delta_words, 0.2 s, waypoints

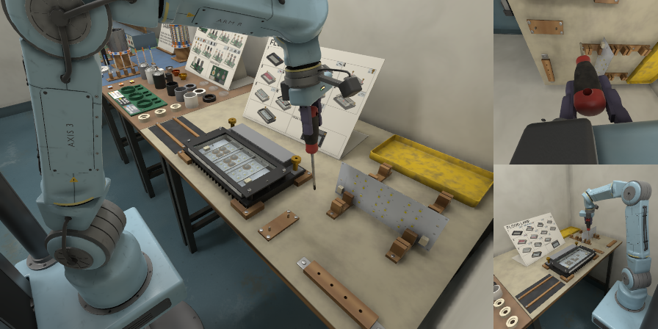R 115 271 468, 18 97 -13, 59 0 81, 31. Base. Camera 499, -2 61 79, 100 3 0

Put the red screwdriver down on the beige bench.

R right 25 down 23 near 50 tipnear 7 cw 4 tipright 9 close 6 B500500500
